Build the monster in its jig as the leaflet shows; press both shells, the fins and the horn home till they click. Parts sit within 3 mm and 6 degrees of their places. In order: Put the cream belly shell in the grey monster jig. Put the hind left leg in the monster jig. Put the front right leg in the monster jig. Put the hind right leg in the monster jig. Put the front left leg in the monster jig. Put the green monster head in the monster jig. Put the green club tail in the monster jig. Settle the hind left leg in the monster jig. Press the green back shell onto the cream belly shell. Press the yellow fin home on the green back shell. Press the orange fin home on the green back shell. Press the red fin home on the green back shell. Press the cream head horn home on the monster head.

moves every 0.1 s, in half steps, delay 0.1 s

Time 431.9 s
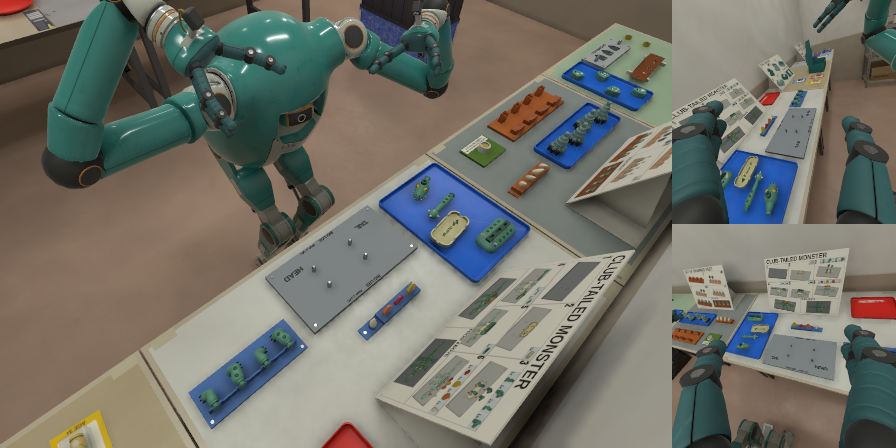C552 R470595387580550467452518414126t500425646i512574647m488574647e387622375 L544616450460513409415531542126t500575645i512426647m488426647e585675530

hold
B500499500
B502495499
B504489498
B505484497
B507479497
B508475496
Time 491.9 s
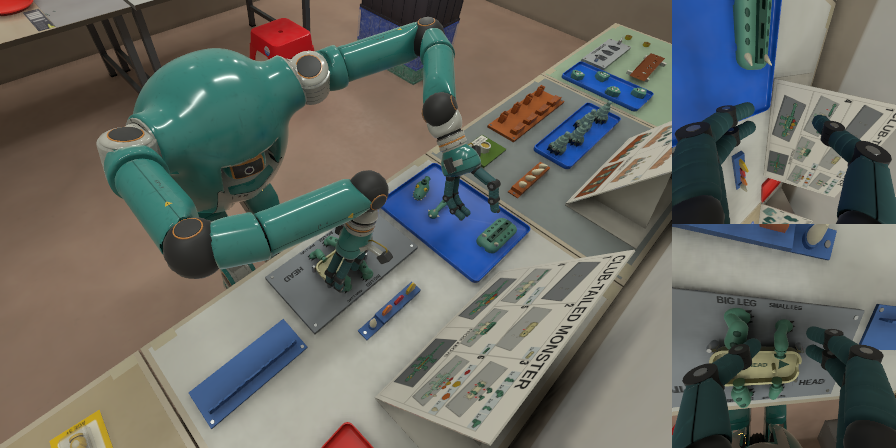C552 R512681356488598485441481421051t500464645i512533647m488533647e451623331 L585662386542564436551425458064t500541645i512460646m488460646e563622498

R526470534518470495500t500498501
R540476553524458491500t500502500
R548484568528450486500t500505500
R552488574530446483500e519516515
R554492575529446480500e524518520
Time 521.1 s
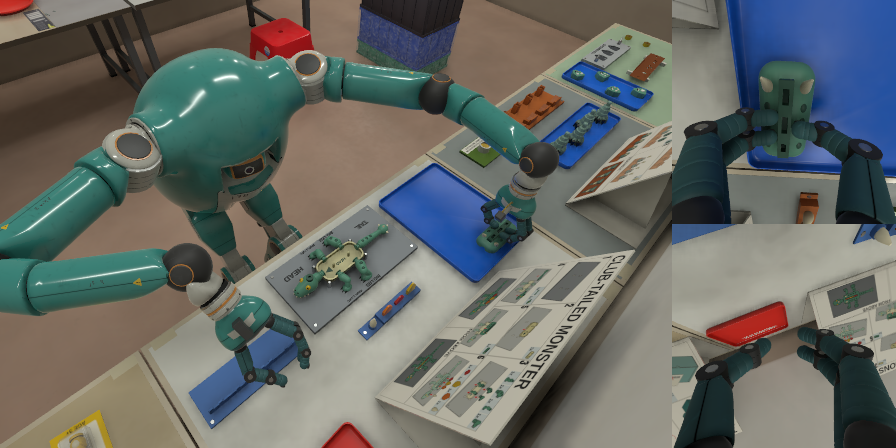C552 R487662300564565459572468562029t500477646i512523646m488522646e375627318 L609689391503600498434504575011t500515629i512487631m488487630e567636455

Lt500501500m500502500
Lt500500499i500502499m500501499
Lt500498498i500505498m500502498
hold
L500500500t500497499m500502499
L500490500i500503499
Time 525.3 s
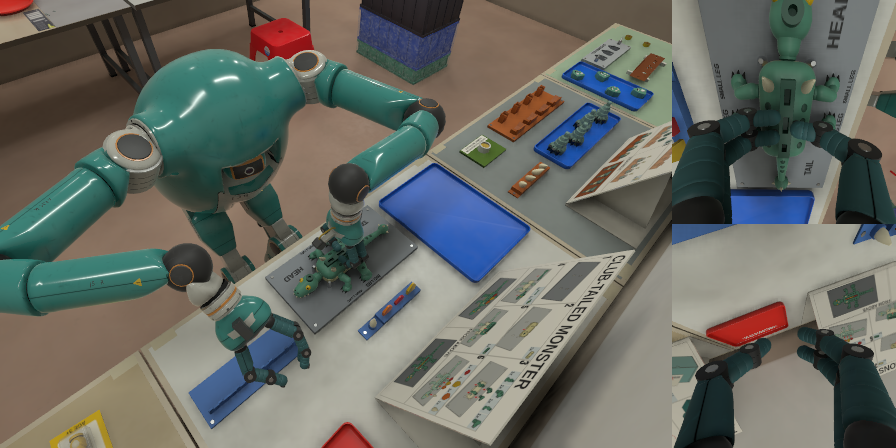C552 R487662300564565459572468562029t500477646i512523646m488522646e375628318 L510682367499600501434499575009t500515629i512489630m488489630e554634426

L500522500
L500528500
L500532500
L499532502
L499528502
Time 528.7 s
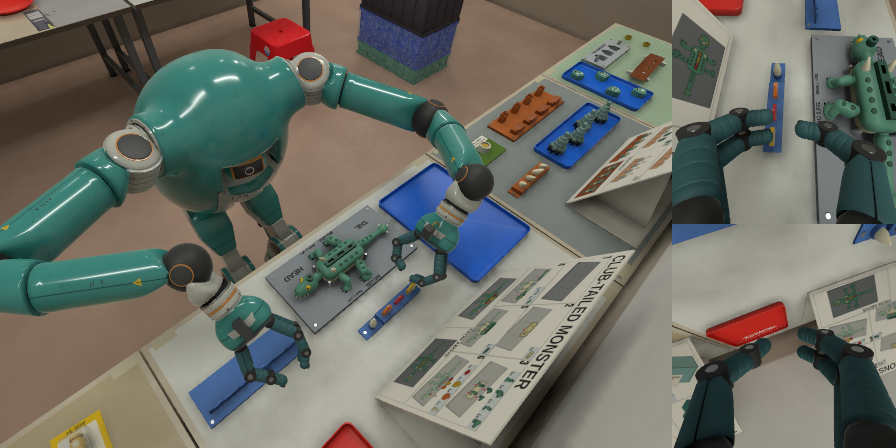C552 R487662300564565459572468562029t500477646i512523646m488522646e375628318 L545677350450572452432502574021t500520630i512482630m488482631e565652451

L509518495494500504500e498512505
hold
L500500500
hold
L500502500t500499500
L500514500t500497498i500502499m500503499
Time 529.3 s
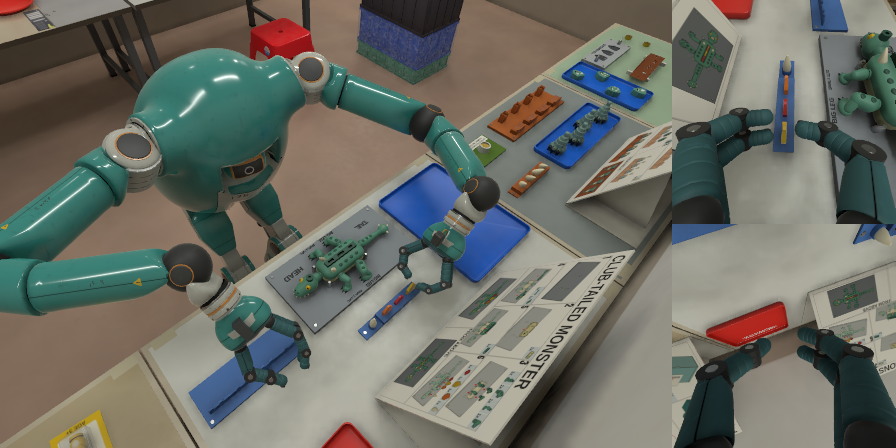C552 R487662300564565459572468562029t500477646i512523646m488522646e375627318 L548682349447567448432503573021t500520630i512482630m488482631e564655451

L497528501t500498500i500502500m500502500
L497532501t500497498i500503499m500503498
L500526500t500494497i500505498m500505497
L502514501t500500501i500500501m500500501
L500506500
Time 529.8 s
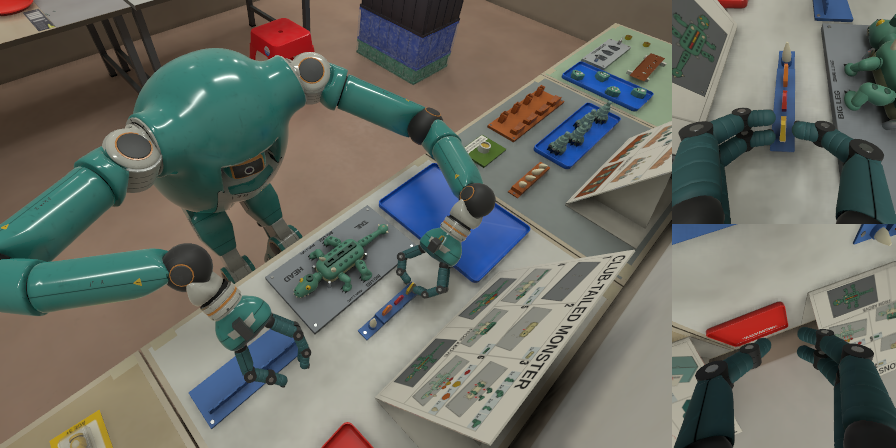C552 R487662300564565459572468562029t500477646i512523646m488522646e375627318 L547688349447567448432503573014t500516628i512485629m488485629e564658452

hold
L500500500m500499500
Lt500496500i500504500m500505500
Lt500495500i500505500
Lt500495500i500505500m500505500
Lt500496500i500505500m500505500
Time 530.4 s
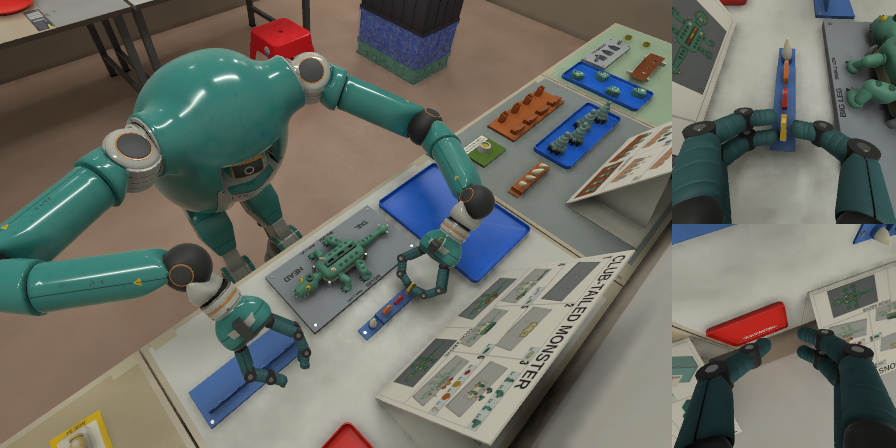C552 R487662300564565459572468562029t500477646i512523646m488522646e375627318 L547688349447567448432503573010t500514630i512486631m488487631e564658452

Lt500497500i500505500m500505500
Lt500497500i500505500m500505500
Lt500501499i500501499m500501499
Lt500496496i500503497m500504497
Lt500491493i500506495m500507494
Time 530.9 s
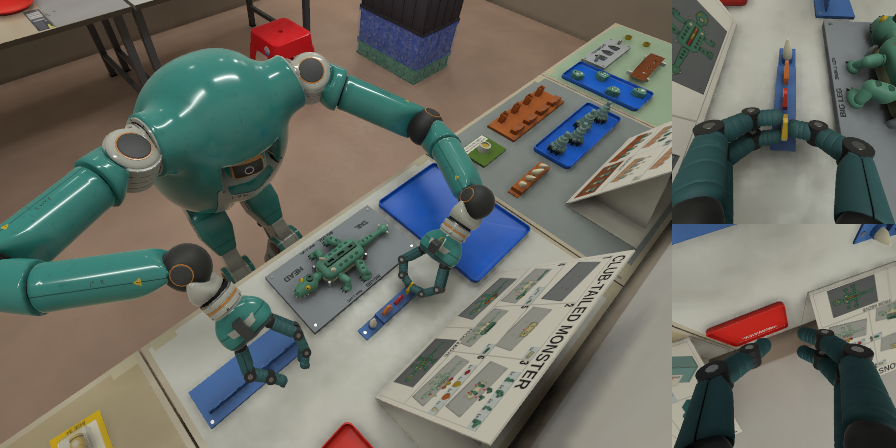C552 R487662300564565459572468562029t500477646i512523646m488522646e375627318 L547688349447567448432503573003t500511630i512491631m488491632e564658452

Lt500488492i500509495m500510494
L500498500
L500490500m500510495
L499478502
L495464502
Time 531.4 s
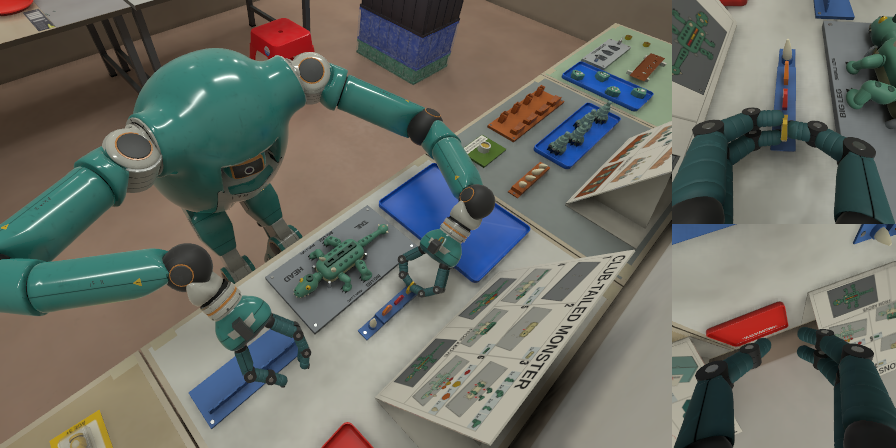C552 R487662300564565459572468562029t500477646i512523646m488522646e375627318 L547688349447567448432503573001t500510628i512492630m488492630e564658452

L489452506
L467442514
L445438524
L426446533
L413464538
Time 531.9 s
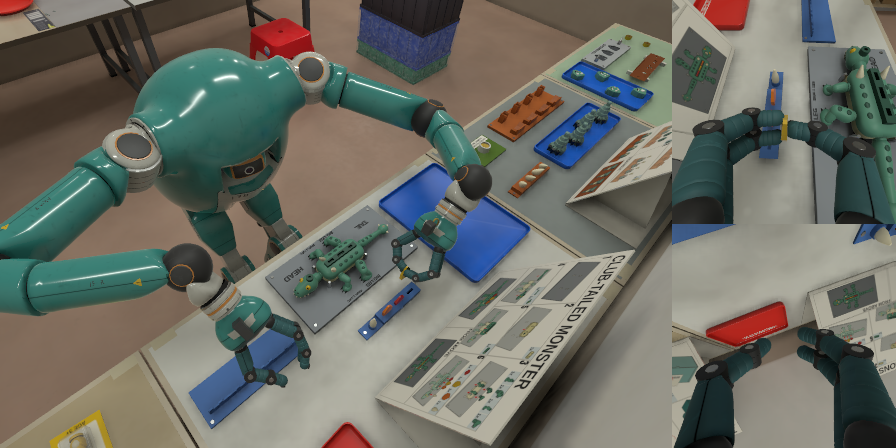C552 R487662300564565459572468562029t500477646i512523646m488522646e375627318 L540674352447567448432503573001t500510629i512492630m488492630e566652455

L404482542
L404494542
L412504539
L423514535
L447522525e501502512
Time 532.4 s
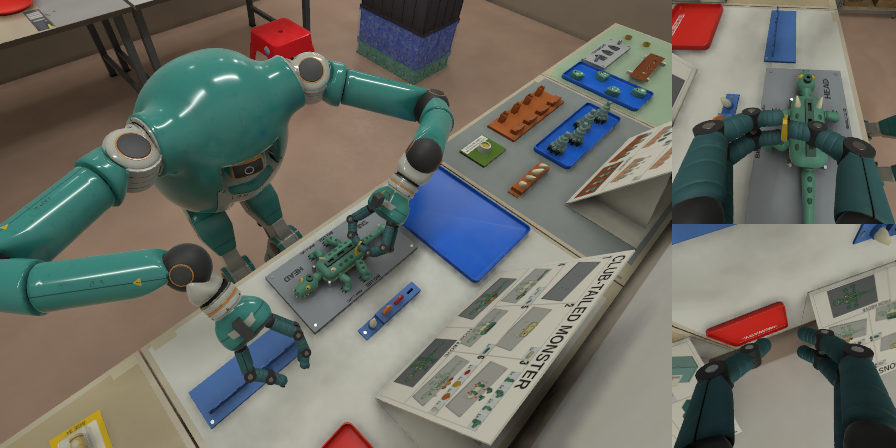C552 R487662300564565459572468562029t500477646i512523646m488522646e375627318 L514670364448567448432503573001t500510629i512492630m488492630e567651463

L473522512
L490514502
hold
L500502500
hold
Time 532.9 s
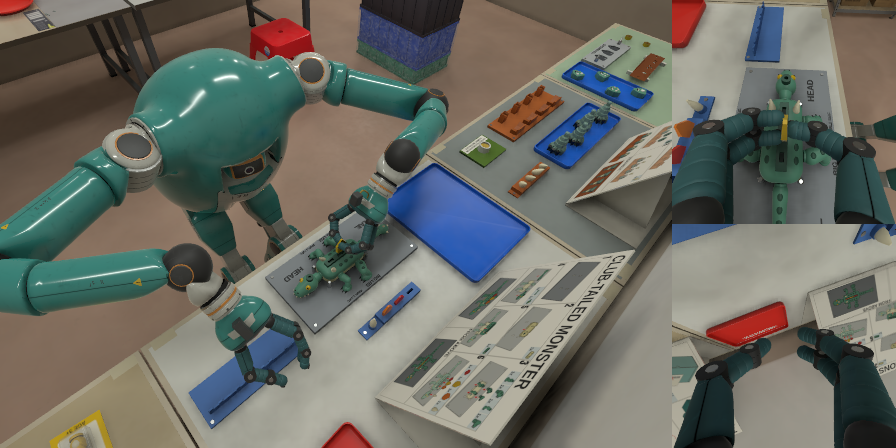C552 R487662300564565459572468562029t500477646i512523646m488522646e375627318 L508673366447567448432503573001t500510629i512492630m488492630e567651463

L500500500500498500500
L501502498503498499500
L501504498503500497500
L501508498
L501512498503500499500
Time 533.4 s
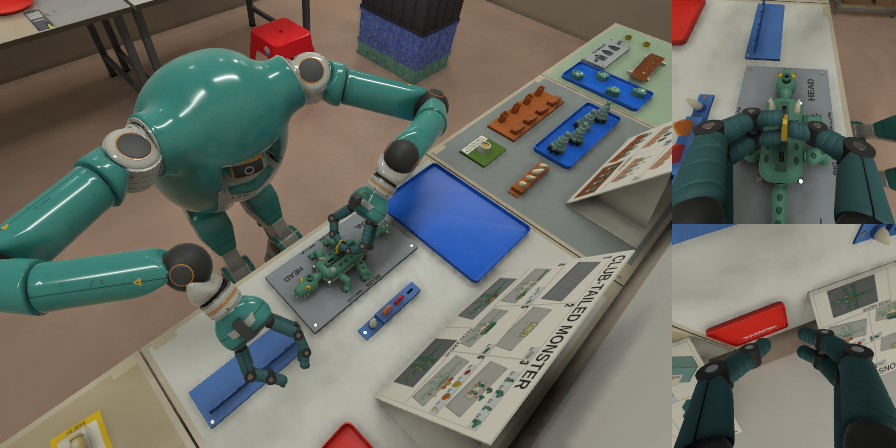C552 R487662300564565459572468562029t500477646i512523646m488522646e375627318 L508674366448568449432503573001t500510629i512492630m488492630e567651463

L501514498
L500512500
hold
L500502500
L500502500
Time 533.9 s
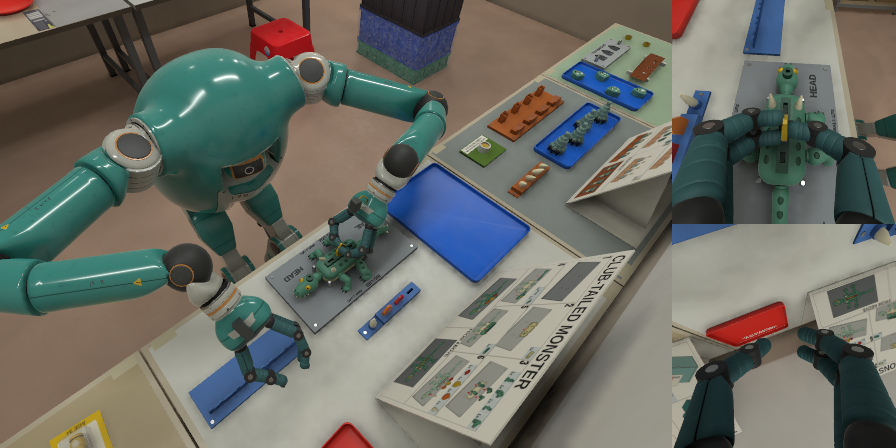C552 R487662300564565459572468562029t500477646i512523646m488522646e375627318 L508677365448569449431502573001t500510629i512492630m488492630e567652462

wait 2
L500508500
L500514500t500490494i500509495m500510493
L500518500
L500524500501500498500
L500528500
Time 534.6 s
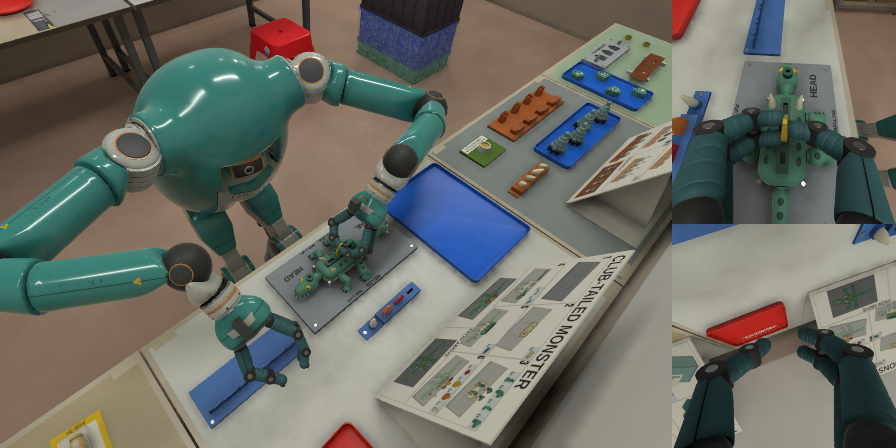C552 R487662300564565459572468562029t500477646i512523646m488522646e375627318 L508677365448568449431503573001t500510628i512492630m488492630e567653463

L501530503t500489493m500510495
L501530503
L501526503
L501518503
L501506503
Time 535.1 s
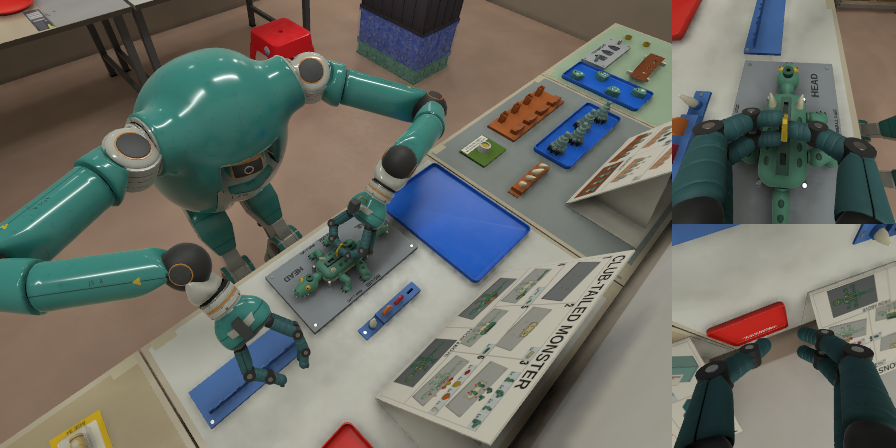C552 R487662300564565459572468562029t500477646i512523646m488522646e375627318 L508678365449568448431504573001t500510628i512492629m488492629e567653463

L501498503
L499490502
hold
L500492500
hold
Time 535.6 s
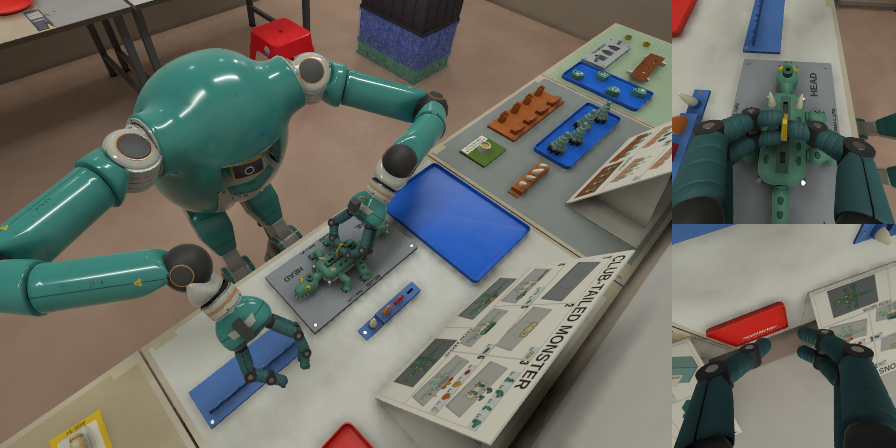C552 R487662300564565459572468562029t500477646i512523646m488522646e375627318 L508677366449569449431503573001t500510629i512492630m488492630e567652462

hold
L499496502t500494496i500505497m500505497
L501498503t500500499i500501500m500501500
Lt500502500i500498500m500499500
L499496502t500503500i500497500m500497500
L499484502t500503499i500496499m500496499
L503470499t500506500i500494500m500493499
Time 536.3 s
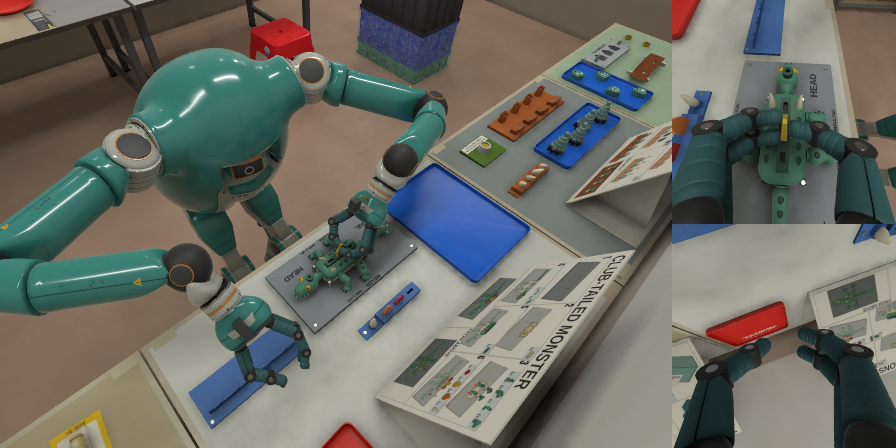C552 R487662300564565459572468562029t500477646i512523646m488522646e375627318 L508676366449569449431503573005t500512629i512490631m488490631e567652463

L512452488503502499500
L523442473503500497500i500496500m500496500
L539448452504500495500i500498500
L554460434504500495500
L564484426505500494500
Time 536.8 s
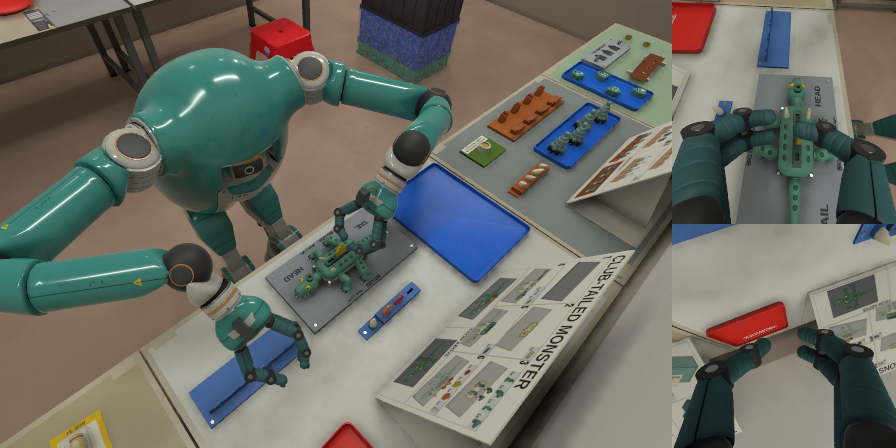C552 R487662300564565459572469562029t500477646i512523646m488522646e375627318 L513664360450571451432503573017t500518629i512484630m488484630e567646455

L565508424505500494500
L559536428503500493500
L552558438502498495500
L540572454502498495500
L527576470e489522482
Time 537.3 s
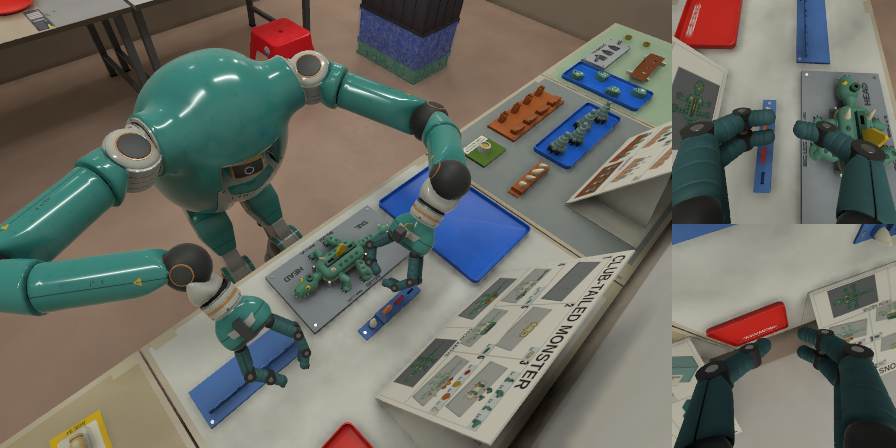C552 R487662300564565459572469562029t500477646i512523646m488522646e375627318 L531671340453576454432502573017t500518629i512484631m488483630e560647438

L514560482
L508542493
L503524499
hold
hold
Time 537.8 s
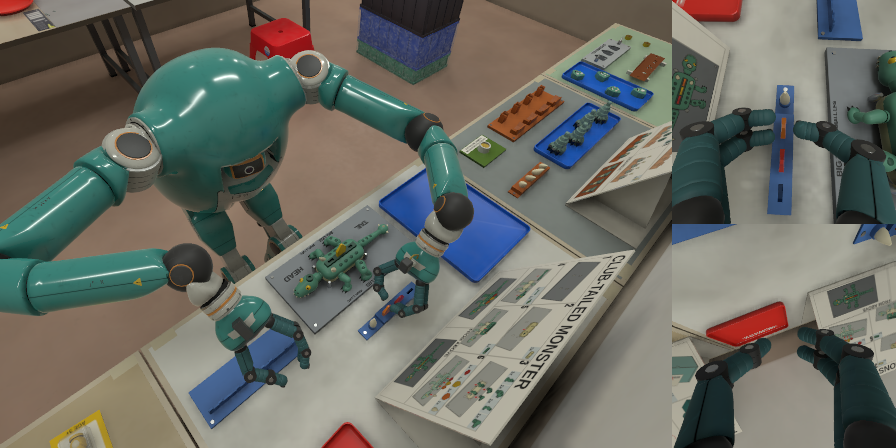C552 R487662300564565459572468562029t500477646i512523646m488522646e375627318 L534683337454576454432503573017t500518629i512484631m488483630e559651437

hold
L501512498
L501526498501500498500
L500530500
L500522500
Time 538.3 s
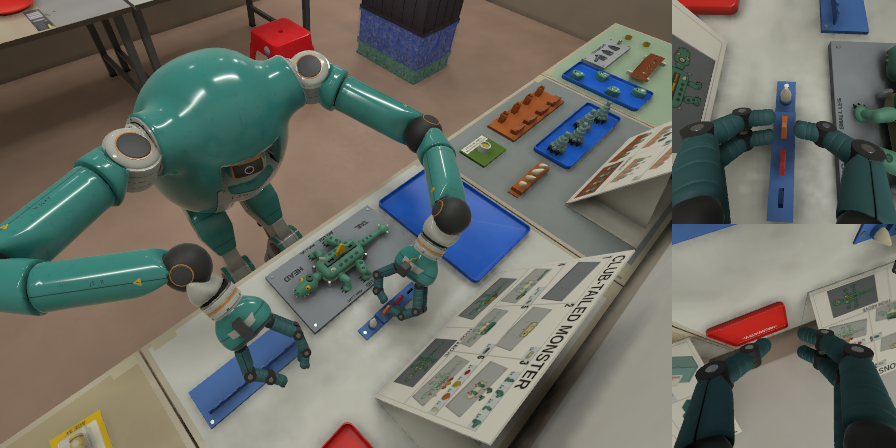C552 R487662300564565459572468562029t500477646i512523646m488522646e375627318 L534687336455577455432504573017t500518629i512484631m488483630e559653437

L500512500
hold
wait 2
Lt500494500i500505500m500505500
L500500500
Li500505500
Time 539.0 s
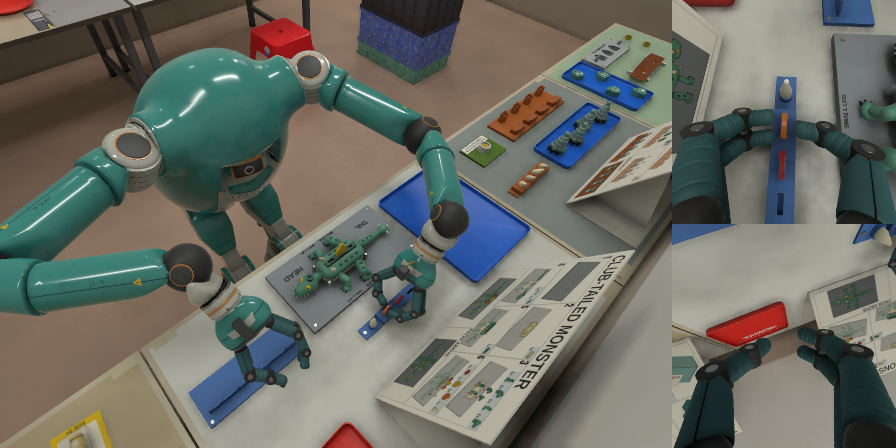C552 R487662300564565459572468562029t500477646i512523646m488522646e375627318 L534689336455577455432504573015t500517629i512484631m488484630e559653437

Lt500497500i500505500m500505500
Lt500497500i500505500m500505500
Li500505500
Lt500501500i500505500m500505500
Lt500497498i500503498m500503498
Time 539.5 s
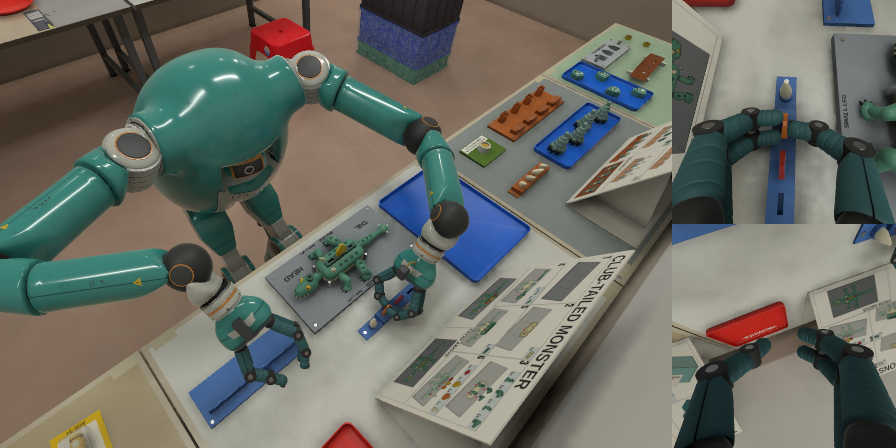C552 R487662300564565459572468562029t500477646i512523646m488522646e375627318 L534689336455577455432504573003t500511629i512492631m488491631e559653437

Lt500492495i500505496m500506496
Lt500487491i500507494m500508494
L498496499t500489493
L500486500t500488493i500510495m500509495
L497472501
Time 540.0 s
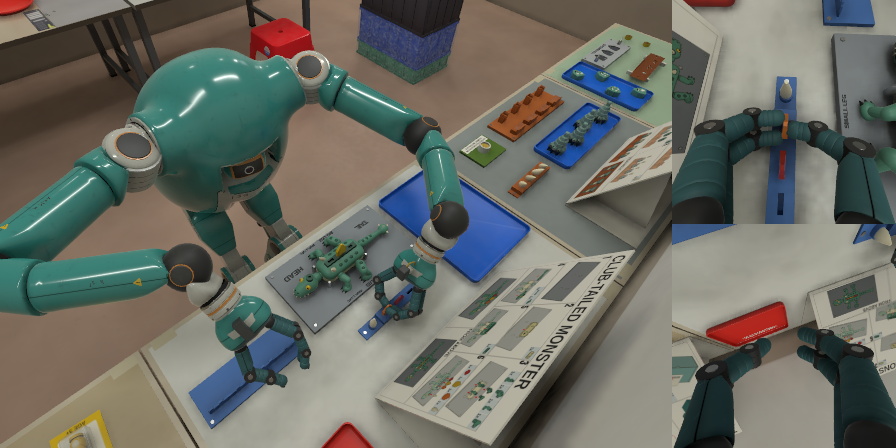C552 R487662300564565459572468562029t500477646i512523646m488522646e375627318 L534688336455577455432504573001t500510629i512493630m488492630e559653437

L496460505
L485450515i500510494
L471440526
L451440540
L437454553
